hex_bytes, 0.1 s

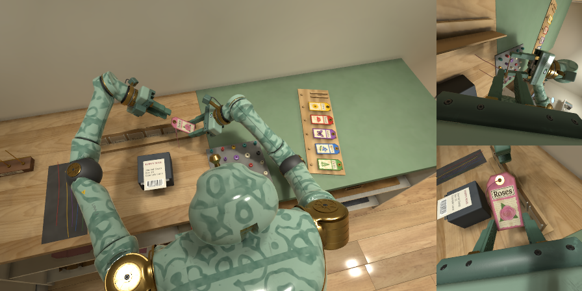R -75 838 565, -78 62 2, 4 1 100, 49. L -170 776 584, 78 62 -3, 62 -78 -2, 20. Base. Camera 964, 2 86 51, 100 -2 0

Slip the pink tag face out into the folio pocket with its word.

8177F87F47FA80B7F8A2E81080C8357CD805804D16800800800
